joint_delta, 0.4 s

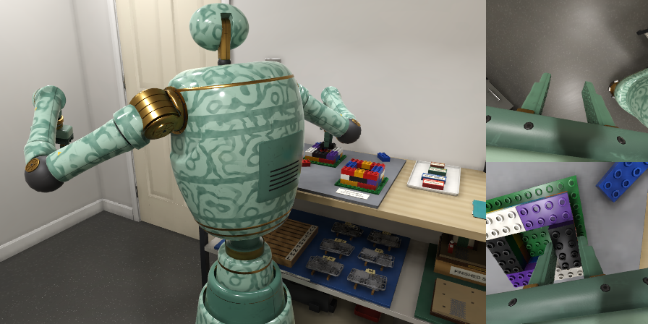R joints -35 43 70 98 111 -139 1, 136 -668 73, -1 0 -100, 24 -97 0, 30. L joints 51 48 -22 106 111 -140 41, 519 356 166, 26 0 -97, -65 -74 -17, 45. Torso joints 308. Base. Camera -722 719 571, 67 -66 -35, -70 -71 -1

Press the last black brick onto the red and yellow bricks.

R511496485493482505487470 B500500500
